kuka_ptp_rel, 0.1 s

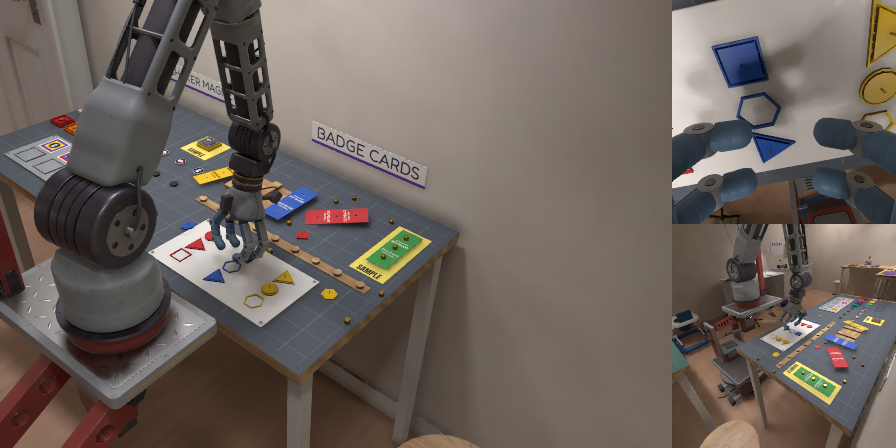R joints -6 34 135 2 27 106, 571 37 854, -28 -1 -96, -19 -98 7, 38, tips 18 -27 131, 18 27 131, -18 27 131, -18 -27 131. Torso joints 448. Base. Camera -138 -694 1657, 67 46 -58, 59 -80 5

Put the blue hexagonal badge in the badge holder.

PTP_REL {A1 -3.27, A2 0.57, A3 -1.61, A4 1.55, A5 1.10, A6 4.20}
GRIP(37.2)
